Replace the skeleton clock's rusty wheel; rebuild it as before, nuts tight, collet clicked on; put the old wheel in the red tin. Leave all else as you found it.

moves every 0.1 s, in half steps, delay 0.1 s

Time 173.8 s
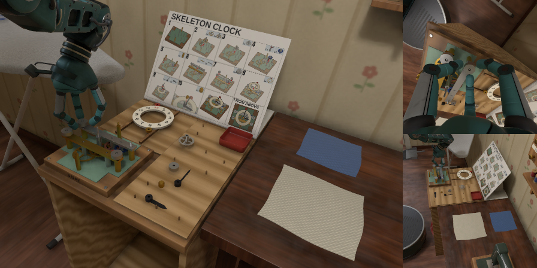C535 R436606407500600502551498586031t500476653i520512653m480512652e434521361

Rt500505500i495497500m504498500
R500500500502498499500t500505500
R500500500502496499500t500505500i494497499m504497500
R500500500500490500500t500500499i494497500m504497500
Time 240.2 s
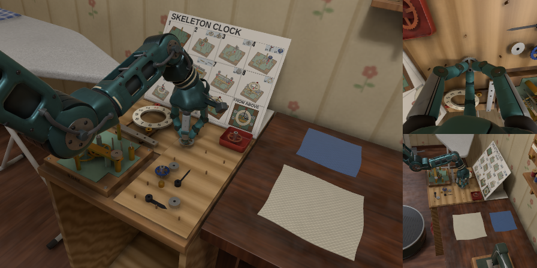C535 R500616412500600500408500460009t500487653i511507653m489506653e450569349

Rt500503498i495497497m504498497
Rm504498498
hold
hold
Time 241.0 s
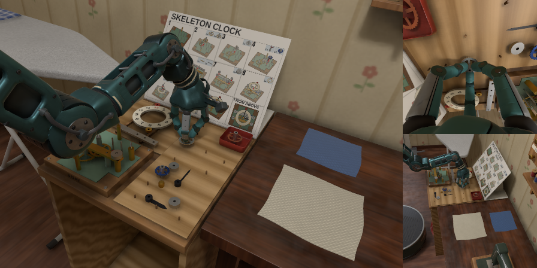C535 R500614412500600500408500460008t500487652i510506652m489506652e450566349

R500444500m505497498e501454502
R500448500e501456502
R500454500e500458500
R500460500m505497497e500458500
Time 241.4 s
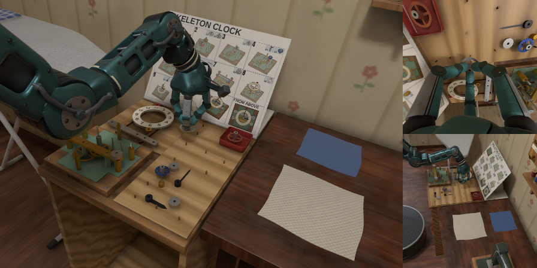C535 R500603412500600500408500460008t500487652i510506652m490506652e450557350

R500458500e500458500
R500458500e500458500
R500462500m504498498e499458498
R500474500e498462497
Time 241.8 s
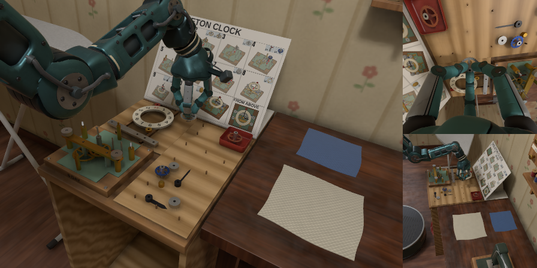C535 R500595412500600500408500460008t500487652i511506652m490506652e450551350

hold
hold
hold
R500498500
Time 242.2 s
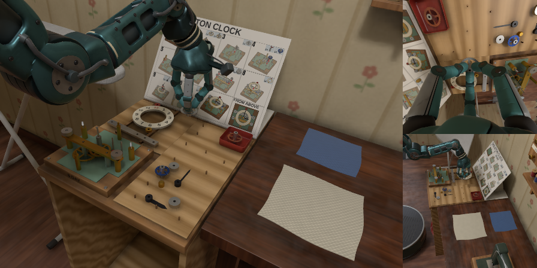C535 R500592412500600500408500460008t500487652i511506652m490506652e450546349

hold
R496498498
R485498493
R469498487
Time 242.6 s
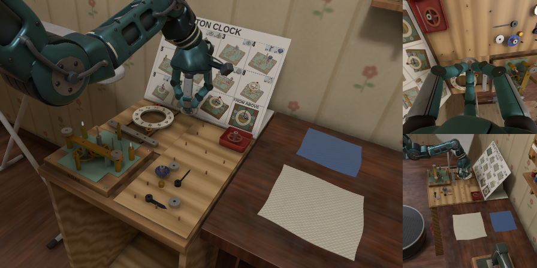C535 R499592412500600500408500460008t500487652i511506652m490506652e450546349

R447498481
R431498475
R415500469
R407502465t500504498i495496497m505497497
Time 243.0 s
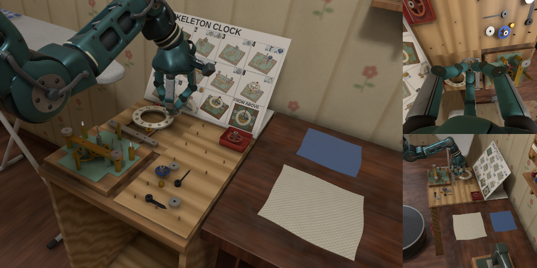C535 R486592407500600501408501460008t500487652i511506652m490506652e442552342

R404502464i494496497m505496497
R404502464i494495497m506496497
R404500464t500504498i494495497
R412508468i494495497
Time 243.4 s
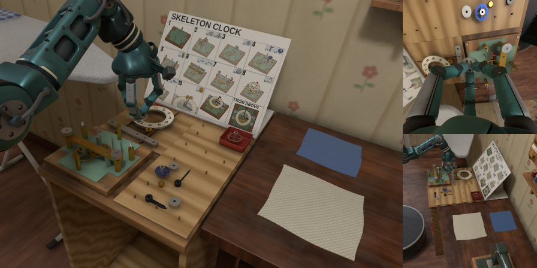C535 R468592401501600501408501460008t500487651i510506652m490506652e434556335

R434524475
R460538484i495496497m505497497
R483538493498500501500t500503499i496496498m504497498
R494528499i496496498m503497498
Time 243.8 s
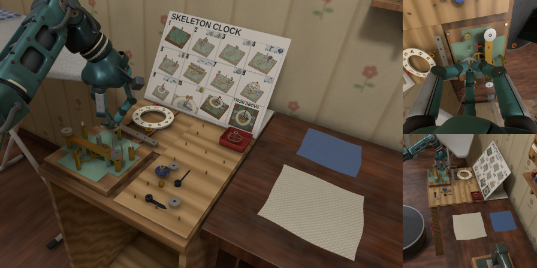C535 R456597396500600500408501460008t500487651i510506652m490506652e428559327

R501514502i496496498
Ri496496498
R500500500i496496498m504497498
Ri496496498m504497498
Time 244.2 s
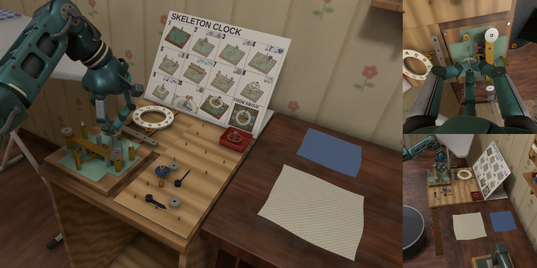C535 R456600396500600500408500460008t500487652i511506653m490506652e428559326

Ri496496497m504497498
Ri496496497m504497498
Ri496496497m504497498
Ri496496498m504497498
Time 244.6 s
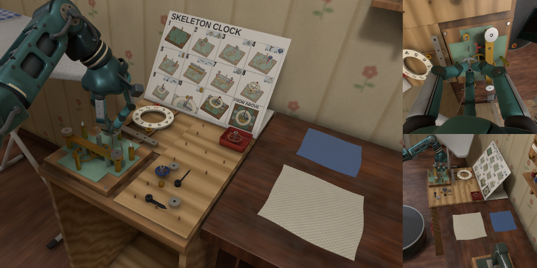C535 R456600396500600500408500460008t500487652i511506652m490506652e428559326

Ri496496498m504497498
Ri496496498m504497498
R500502500i496496498m504497498
R500508500i496496498m504497498
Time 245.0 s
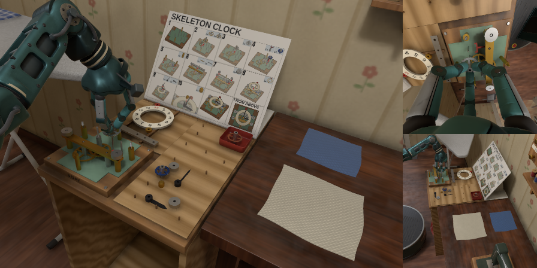C535 R456600396500600500408500460008t500487652i511506653m490506652e428559326

R499512498i496496497m504497498
R499514498i496496497m504497498
R500512500i496496497m504497498
Ri496496498m504497498
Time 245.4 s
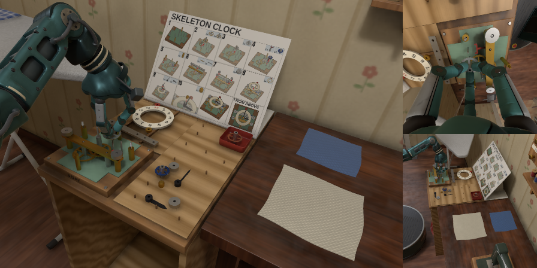C535 R456603396500600500408500460008t500487652i511506652m490506652e428560326

Ri496496498m504497498
Ri496496498m504497498
Ri496496498m504497498
Ri496496498m504497498
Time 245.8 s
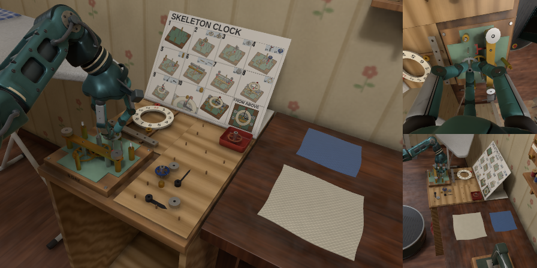C535 R456603396500600500408500460008t500487652i511506653m490506652e428560325

Ri496496497m504497498
Ri496496497m504497498
Ri496496497m504497498
Ri496496498m504497498
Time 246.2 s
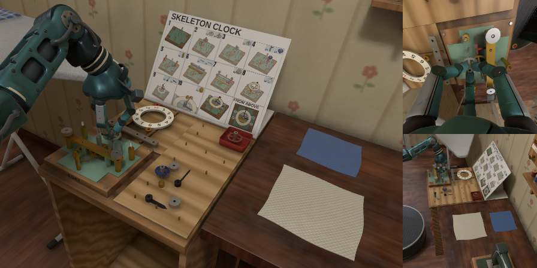C535 R456603396500600500408500460008t500487652i511506652m490506652e428560325

Ri496496498m504497498
R500504500i496496498m504497498
R500512500i496496498m504497498
R500522500i496496498m504497498
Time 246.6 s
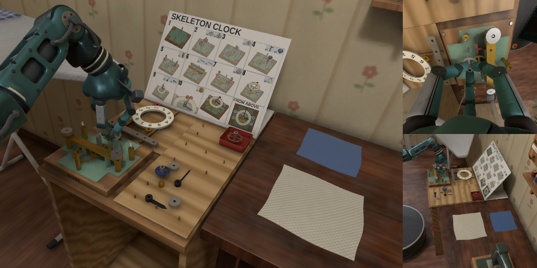C535 R456604396500600500408500460008t500487652i511506653m490506652e428560325

R500530500i496496498m504497498
R500532500i496496497m504497498
R500528500i496496497m504497498
R500520500i496496497m504497498
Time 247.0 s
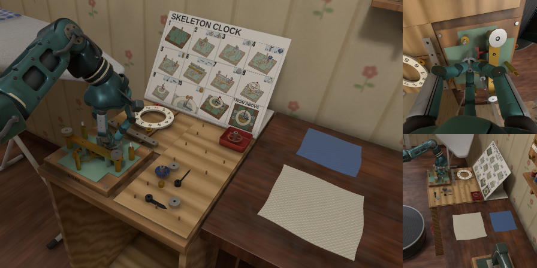C535 R456610396500600500408500460008t500487652i511506653m490506652e428560325

Ri496496498m504497498
Ri496496498m504497498
Ri496496498m504497498
Ri496496498m504498498
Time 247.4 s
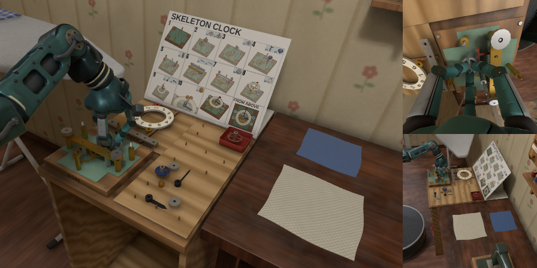C535 R456611396500600500408500460008t500487652i511506653m490506652e428560324

Rt500502499i497497498m502498498
Rt500501500i499500500m501500500
Rt500499500i501500500m499500500
Rt500498500i502501500m499501500
Rt500497500i502501500m498501500
Ri502501500m498501500
Ri502501500m498501500
